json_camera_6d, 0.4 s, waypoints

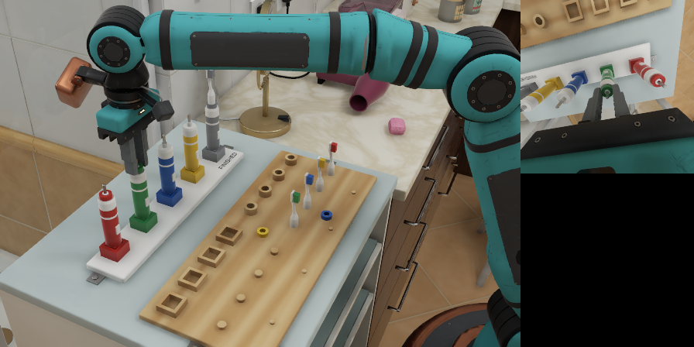R -212 -18 1050, -1 82 58, -45 51 -73, 19. Camera 735, 1 -82 -58
{"arm": {"position": [-0.212, -0.018, 1.050], "rotation": [0.894, 0.264, -0.362, -0.448, 0.514, -0.732], "gripper": 0.019}}

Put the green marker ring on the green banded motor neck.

{"arm": {"position": [-0.213, -0.016, 1.052], "rotation": [0.894, 0.263, -0.362, -0.448, 0.514, -0.732], "gripper": 0.032}}
